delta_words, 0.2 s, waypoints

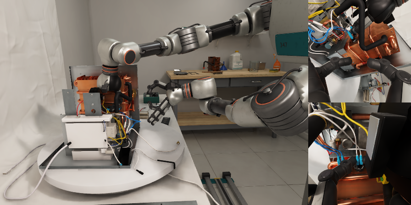R -193 229 793, -17 97 17, -98 -15 -9, 9, tips 0 -14 144, 23 79 145, 0 12 146, -23 78 145. L -33 196 807, -96 20 18, -6 -81 58, 27, tips 0 23 129, 23 -102 130, 0 -22 131, -23 -102 129. Base. Camera 475, -1 26 97, 100 3 0

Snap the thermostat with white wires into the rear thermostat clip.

R up 1 away 2 tipaway 0 close 9t500527485i500500499m500460473r500500500 L right 0 open 1t500500500i500501500m500500500r500500500 B500500500
